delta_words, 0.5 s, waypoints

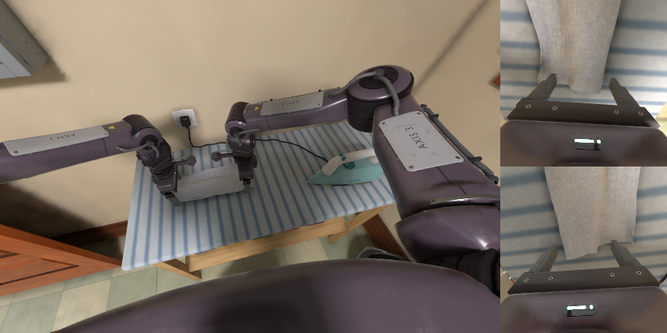R -22 600 377, 0 100 0, -20 0 98, 100. L -264 599 325, 0 100 0, 20 0 -98, 100. Base. Camera 631, 0 81 58, 100 0 0

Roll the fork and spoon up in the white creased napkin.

R down 14 near 1 tipaway 0 L left 1 down 11 tipaway 1 B499499500
